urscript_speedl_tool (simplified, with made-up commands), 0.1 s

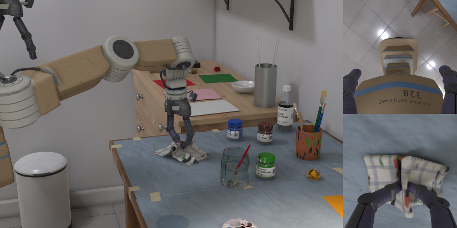R 17 566 1453, 5 100 5, 74 0 -67, 0, tips 0 -2 145, 0 15 146. L -433 270 1391, 0 100 0, 86 0 -50, 126, tips 0 75 146, 0 -74 147. Camera 1359, 0 31 95, 100 1 0

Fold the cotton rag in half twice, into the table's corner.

right: speedl(in_tool([-0.040, 0.002, -0.172, 0.00, 0.00, 0.00]), a=5)
right: rq_move(254)
right: set_thumb([0.000, 0.000, 0.000])
right: set_index([0.000, 0.000, 0.000])
left: speedl(in_tool([-0.004, -0.004, -0.001, 0.00, 0.00, 0.00]), a=5)
left: rq_move(0)
left: set_thumb([0.000, 0.000, 0.000])
left: set_index([0.000, 0.000, 0.000])
